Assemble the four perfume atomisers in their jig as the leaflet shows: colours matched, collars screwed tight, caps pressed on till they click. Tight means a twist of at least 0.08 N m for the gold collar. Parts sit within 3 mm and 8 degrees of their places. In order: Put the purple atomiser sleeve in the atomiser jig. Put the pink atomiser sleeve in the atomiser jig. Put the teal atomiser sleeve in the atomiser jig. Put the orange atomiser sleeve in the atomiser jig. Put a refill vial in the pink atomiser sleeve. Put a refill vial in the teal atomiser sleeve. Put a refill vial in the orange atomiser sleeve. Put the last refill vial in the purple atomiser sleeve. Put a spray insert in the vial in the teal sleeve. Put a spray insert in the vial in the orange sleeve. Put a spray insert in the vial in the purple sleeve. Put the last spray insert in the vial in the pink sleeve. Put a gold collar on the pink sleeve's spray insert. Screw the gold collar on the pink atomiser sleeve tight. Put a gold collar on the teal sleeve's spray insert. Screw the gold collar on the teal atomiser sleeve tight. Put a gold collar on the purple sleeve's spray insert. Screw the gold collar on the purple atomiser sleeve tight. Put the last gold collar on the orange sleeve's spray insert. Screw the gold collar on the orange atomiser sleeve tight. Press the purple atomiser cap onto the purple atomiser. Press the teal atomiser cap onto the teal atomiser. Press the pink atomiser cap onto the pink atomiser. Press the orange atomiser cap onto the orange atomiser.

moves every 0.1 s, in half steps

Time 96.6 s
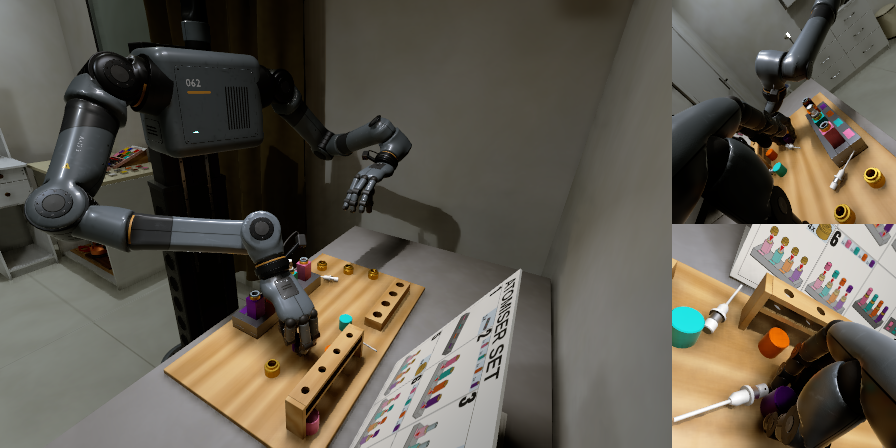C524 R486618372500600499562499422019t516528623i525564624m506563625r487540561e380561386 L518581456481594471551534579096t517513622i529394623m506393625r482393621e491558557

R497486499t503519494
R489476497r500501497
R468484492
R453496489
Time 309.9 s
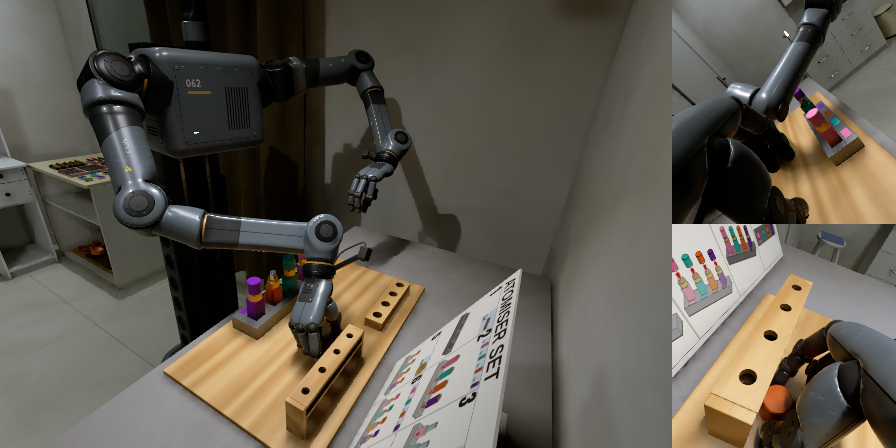C524 R500618364531594487448505415018t517523623i526571625m506544575r487540566e409564398 L518581456481594472550534580035t517480623i526427625m506428624r487460567e517493553

R498500501t500504500i500496500
Rt500503500i500496500
R500500500t500503500
Rt500503500i500496500
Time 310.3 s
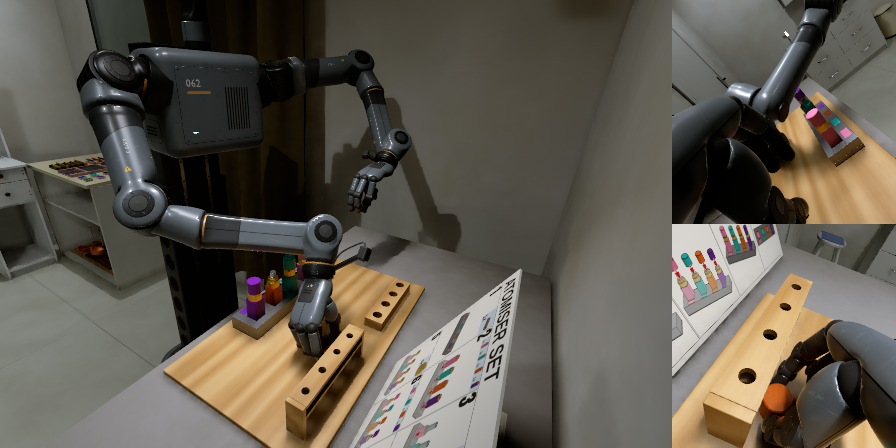C524 R500618364531594487448505415013t517526623i525567625m506544575r487540566e409564398 L518581456481594472550534580035t517480623i526427625m506428624r487460567e517493553

Rt500504499i500496499
Rt501514496i499486495m500500497r500501498
Rt503524492i498477491r500500497
Rt504526491i498475490m500500497r500500497
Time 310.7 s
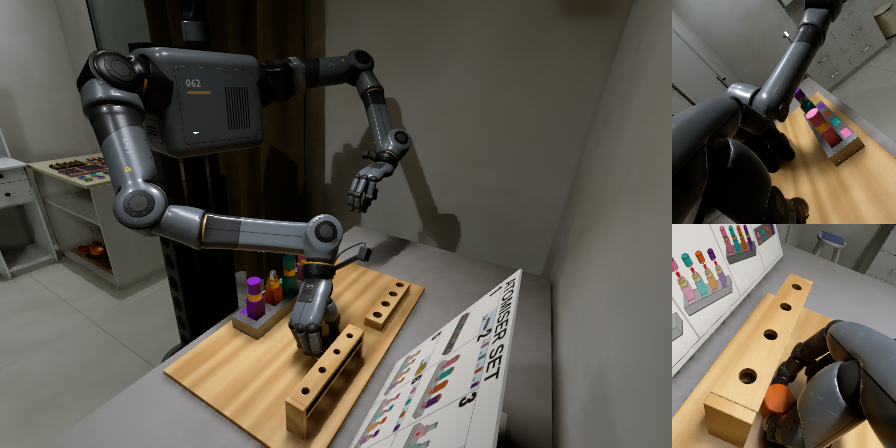C524 R500618364531594487448505415009t515529623i525565624m506544573r487541565e409564398 L518581456481594472550534580035t517480623i526427625m506428624r487460567e517493553

Rt505526491i498475490m500500497r500500497
Rm500500497r500500497
Rm500500497r500500497
R498498501m500500497r500500497
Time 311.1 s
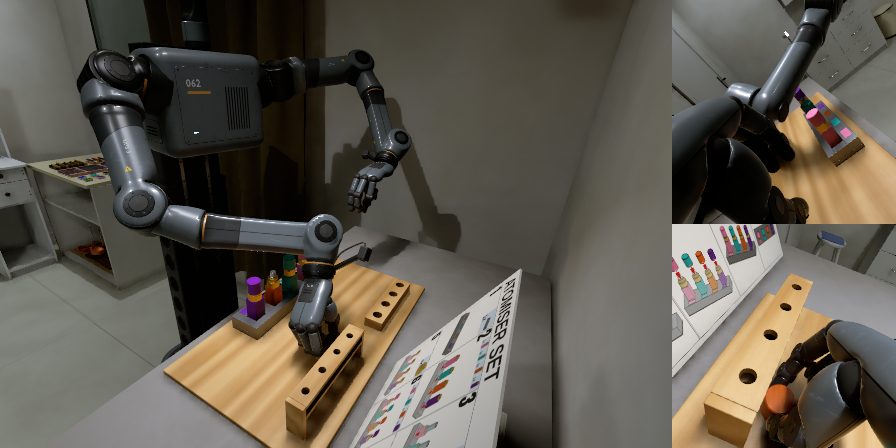C524 R500618364531594487448505415009t514529623i525564624m506544569r487540561e409564398 L518581456481594472550534580035t517480623i526427625m506428624r487460567e517493553

R488484507e483500489
R475468513502498499500t508526491m500500497r500501497
R473466517502488499500
R474466519500476500500m500500497
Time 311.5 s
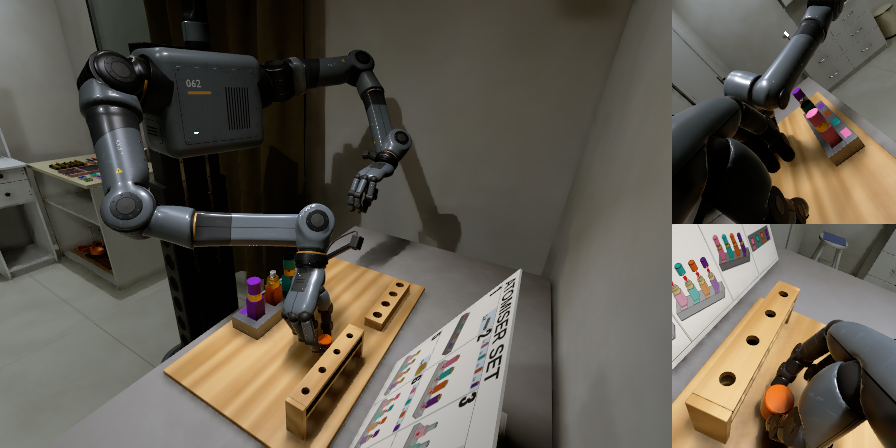C524 R496613367532594489451506413009t514529623i525564624m506544566r487541558e403565395 L518581456481594472550534580035t517480623i526427625m506428624r487460567e517493553

R469464523500454500500m500501498r500501499
R466458530500434500500e409484454
R462454534500422500500e400468445
R463454536500416500500e398456446
